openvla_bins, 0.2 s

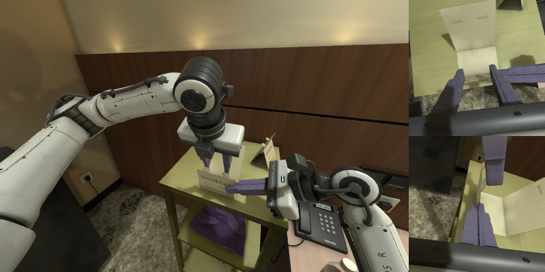R 78 156 413, -74 27 62, 39 -59 71, 0. L 37 84 399, 17 60 78, 92 20 -35, 49. Base. Camera 384, 0 -88 -47

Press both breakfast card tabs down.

128 128 128 128 128 128 0 128 126 127 128 128 128 98 128 128 128
